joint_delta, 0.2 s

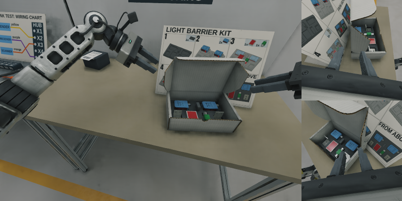R joints 51 71 -35 111 -79 64 -25, 479 -243 175, 46 60 -65, 83 -56 7, 30. L joints 68 36 -48 83 -75 74 -58, 537 77 185, 12 -81 -57, -98 1 -22, 40. Torso joints 364. Base. Head 10 42. Camera 122 14 393, 73 13 -67, 17 -98 0

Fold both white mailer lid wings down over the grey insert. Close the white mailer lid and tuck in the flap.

R553403502316580626255504 L500500500500500500500500
